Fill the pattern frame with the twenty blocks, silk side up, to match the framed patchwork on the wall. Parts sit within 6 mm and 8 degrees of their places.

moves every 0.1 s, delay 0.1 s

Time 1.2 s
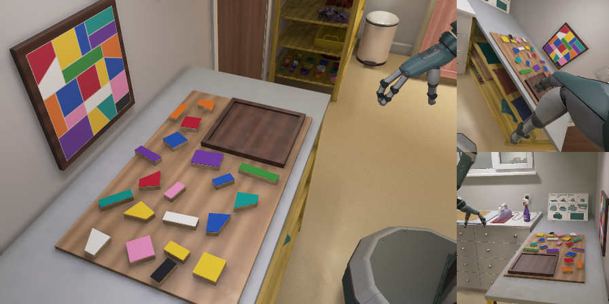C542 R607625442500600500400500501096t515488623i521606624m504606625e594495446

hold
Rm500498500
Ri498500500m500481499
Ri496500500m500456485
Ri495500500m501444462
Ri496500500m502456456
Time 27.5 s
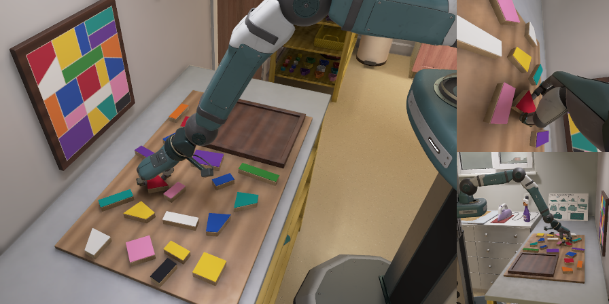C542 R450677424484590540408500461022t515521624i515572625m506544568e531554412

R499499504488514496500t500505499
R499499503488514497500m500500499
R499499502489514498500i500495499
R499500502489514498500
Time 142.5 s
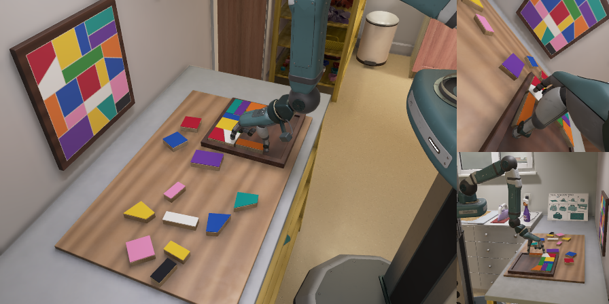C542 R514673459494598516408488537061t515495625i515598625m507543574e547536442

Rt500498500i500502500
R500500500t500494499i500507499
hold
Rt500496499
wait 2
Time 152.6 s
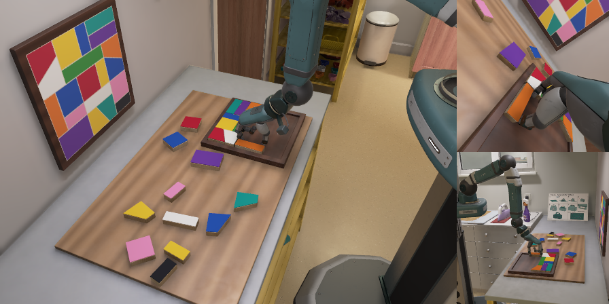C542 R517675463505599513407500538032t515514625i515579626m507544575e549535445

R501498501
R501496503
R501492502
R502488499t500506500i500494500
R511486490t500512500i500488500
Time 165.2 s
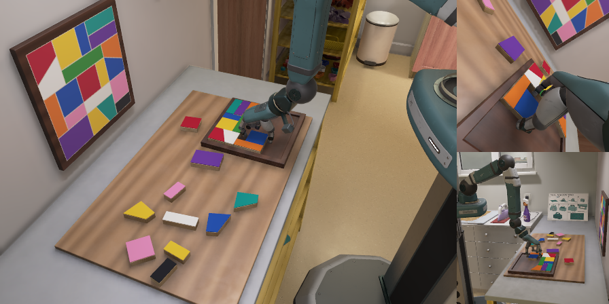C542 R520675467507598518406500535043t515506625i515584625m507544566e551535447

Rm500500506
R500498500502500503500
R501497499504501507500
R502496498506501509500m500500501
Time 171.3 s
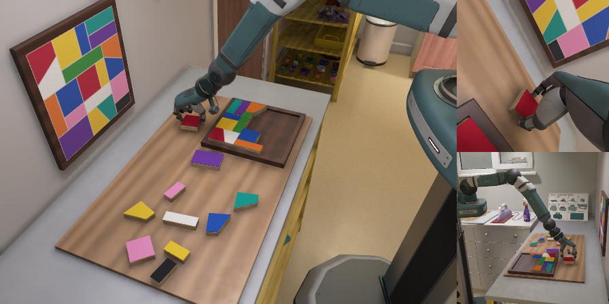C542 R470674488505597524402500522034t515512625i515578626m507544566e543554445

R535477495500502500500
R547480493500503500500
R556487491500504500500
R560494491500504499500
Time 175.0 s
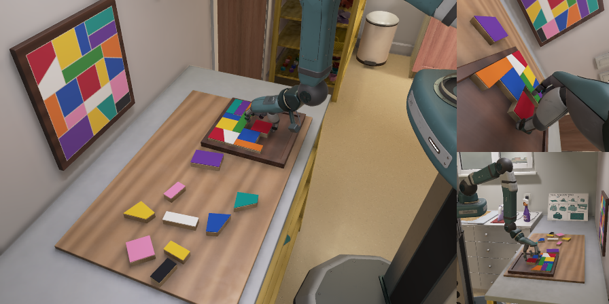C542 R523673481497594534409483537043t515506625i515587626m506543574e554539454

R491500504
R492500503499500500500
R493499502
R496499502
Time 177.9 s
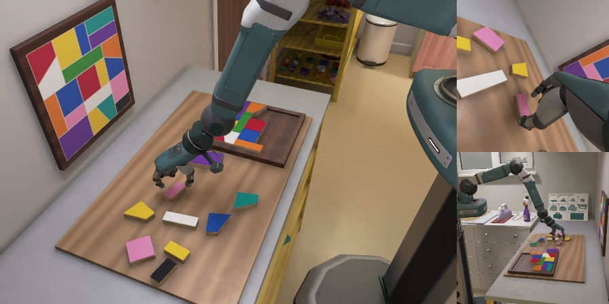C542 R465673416499599514400500491033t515514625i515581626m506543574e535542411

R500500499
hold
R500501500
R501504500
R501508501t500501500i500499500
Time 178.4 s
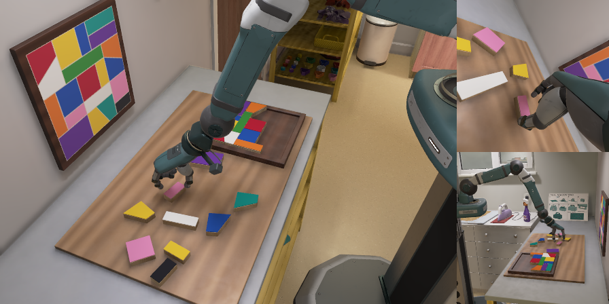C542 R465673416498599514400500491033t515514625i515581626m506543574e534542410

R500511501t500505499i500495499m500500499
R500510500t500501500i500499500m501500500
R500505500t500505500i500496500m500500499
Rt500499500i500501500m500500501
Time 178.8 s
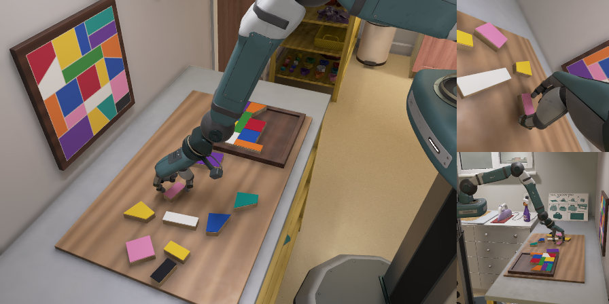C542 R465677416498599514400500492029t515516624i515578625m506543574e533546411

hold
Rt500504500i500495500
Ri500495500
hold
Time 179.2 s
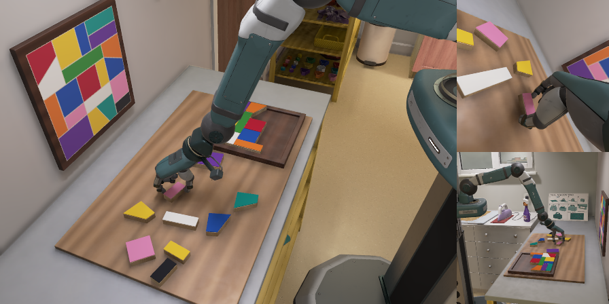C542 R465677416498599514400500492026t515518624i515576625m506543575e533546411

Rt500504500i500495500
Rt500504500
Rt500504500i500495500
Rt500504500i500495500
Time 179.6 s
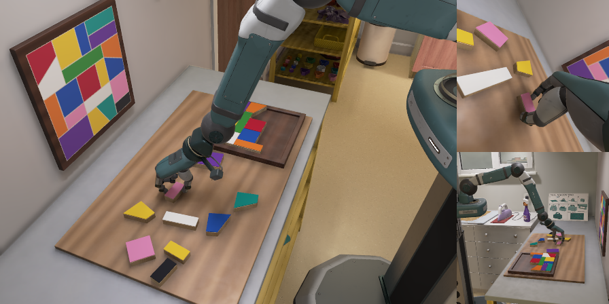C542 R465677416498599514400500492019t515523625i515571625m506543575e533546411

Rt500505500i500495500
Rt500505500i500495500
Rt500502499i500498499
Rt500505498i501494498m500500498
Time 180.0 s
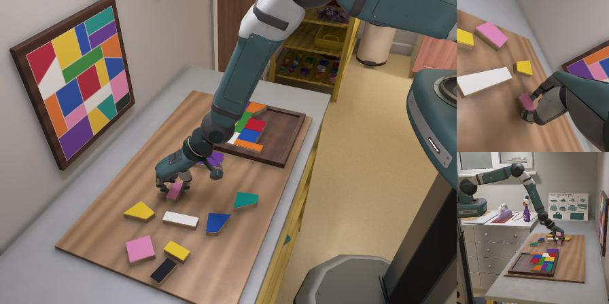C542 R465677416498599514400500492014t516526625i515568626m506543575e533546411

Rt500506498i501493498m500500497
hold
Rm500500497
Rm500500497
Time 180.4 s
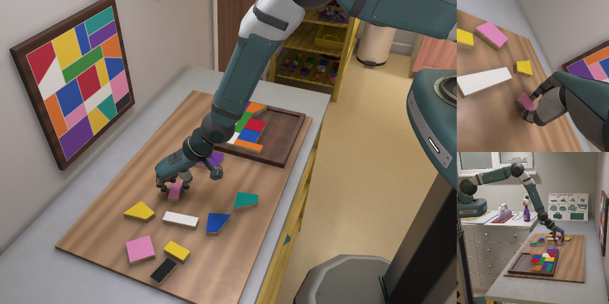C542 R465677416498599514400500492012t515527624i516566625m506543572e533546411

Rm500500497
Rm500500497
hold
R500500500502498500500t501506499m500500497
R500500499503495500500
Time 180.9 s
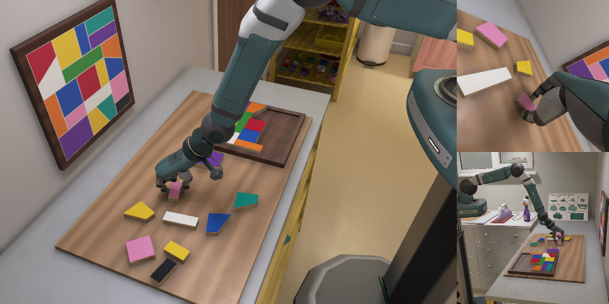C542 R465677416498599515400500491012t515527624i516566625m506543568e533546411

R501501498506492501500
R501501498509489501500m500501498
R501501499511487502500
R501500499511486503500
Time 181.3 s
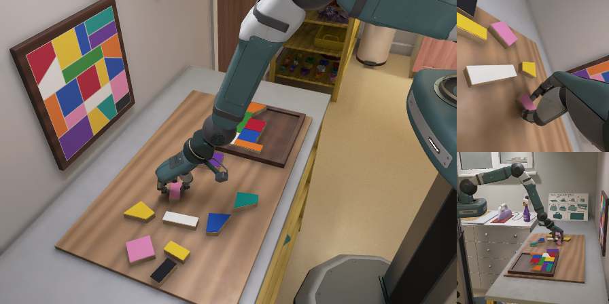C542 R465677416494597524403500477012t516527624i516566625m506544565e533546410

R501500498511487503500
R502501498510488504500
R502501499508491503500
R501500499505495502500
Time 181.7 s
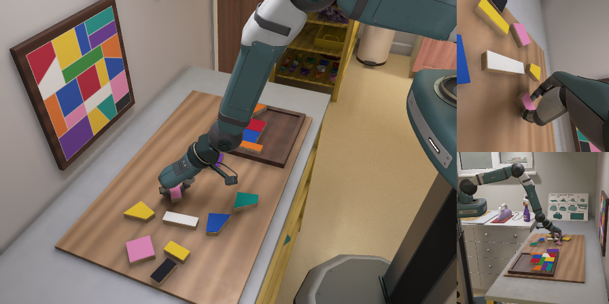C542 R465678416483591537409500459013t516527624i515566625m506544564e533547409

R501495500502498501500
R503490502
R512487509499503500500
R523486518498506499500
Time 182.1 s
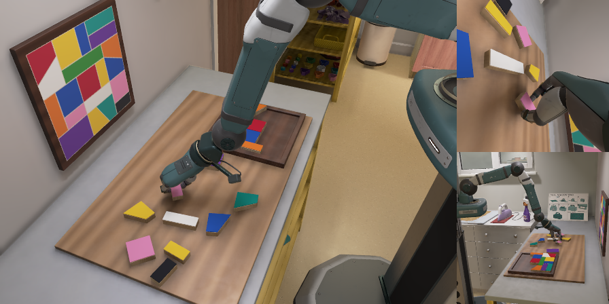C542 R467675416481590539410500457013t516527624i515566625m506544564e533545408

R534486526498508499500
R541487532497510499500
R545489535497512499500
R546491536497513499500
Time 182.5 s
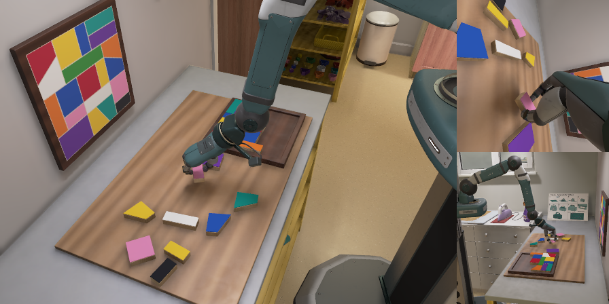C542 R482669428487592538405499470013t516527624i515566625m506544564e538535415

R546493537497514499500
R547494537497515499500
R547497537497515499500
R547499537497516499500
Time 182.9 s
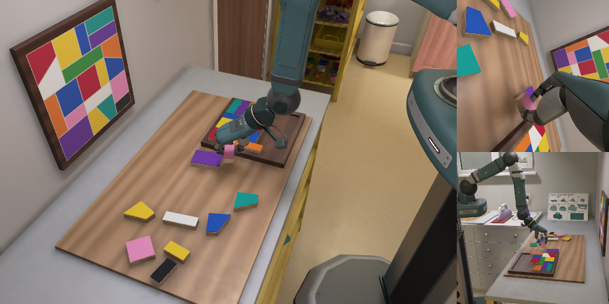C542 R502666443496594535400499490013t516527624i515566625m506544564e543529425

R545501536497516499500
R542503534497516500500
R537504530498514500500
R529505524499511500500
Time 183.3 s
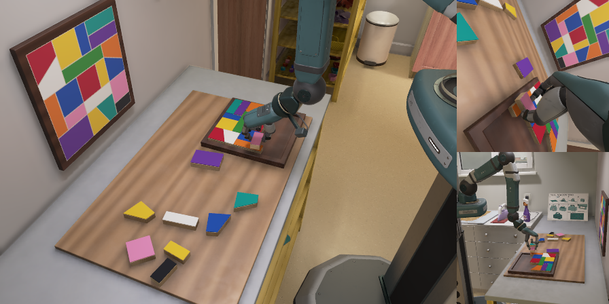C542 R521667457504595530401499514013t516527624i515566625m506544564e550527438

R520505517499507499500
R513504511500505499500
R507503506
hold
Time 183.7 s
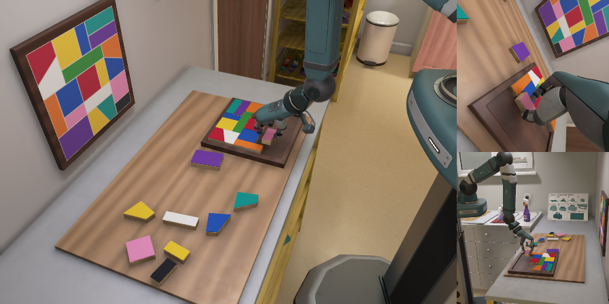C542 R529669463507596528403500524013t516527624i515566625m506544564e553529445

hold
R500499500500500500500
hold
R500501500500499499500
R499503501501498499500
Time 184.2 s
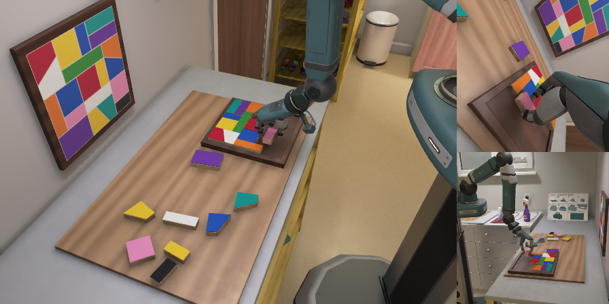C542 R529669463507596529403500524013t516527624i515566625m506544564e553529446

R499506501
R500508500500499499500
R500510499
R499510498
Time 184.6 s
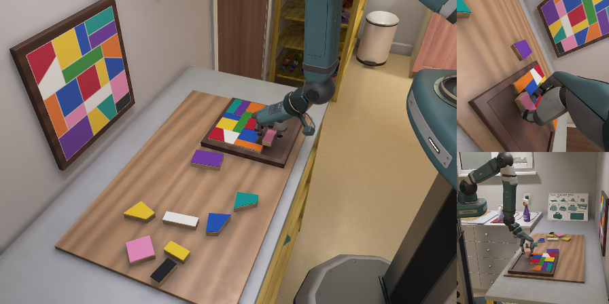C542 R529671464508595529403501522013t516527624i515566625m506544564e552531446

R499508499
R500506499t500504499i500496499
Rt500501500i500499500
Rt500499500i500501500
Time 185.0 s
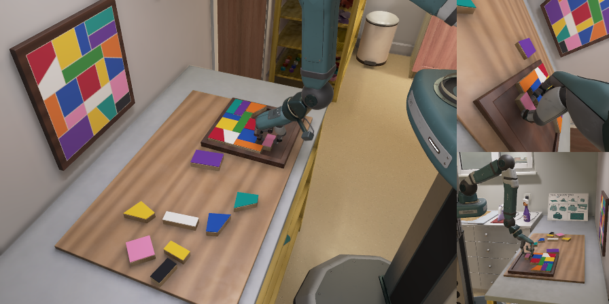C542 R529675463508595529402502522013t516527624i515566625m506544564e551535447

Rt500497500i500503500
R500500500t500497500i500503500
hold
Rt500498500m500499503
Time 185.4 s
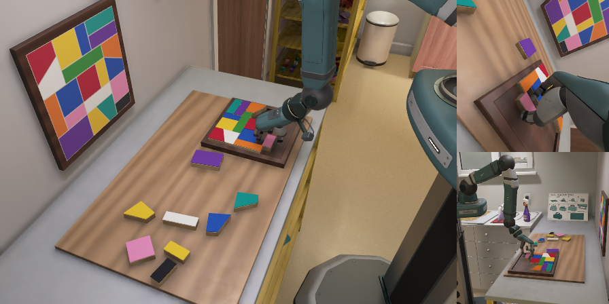C542 R529675463508595529402501522017t515524624i515569625m506544564e551535447

Ri500502500m500500506
R500500500501500501500m500499507
R500499499502501504500m500500503
R501498499503502507500m500500502
R502498499504503511500m500500502
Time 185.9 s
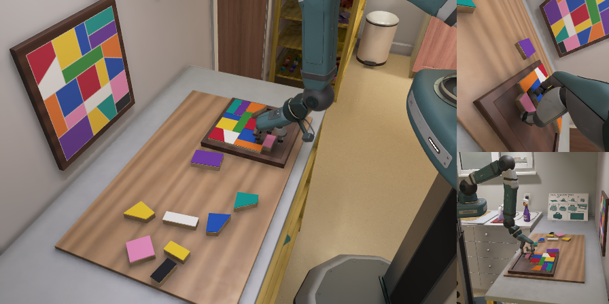C542 R529675463506595530403499522019t515523624i515571625m506543571e550536447

R502498499505504513500
R503498498505504513500m500500502
R501497499504503511500m500500502
R496498501502501507500
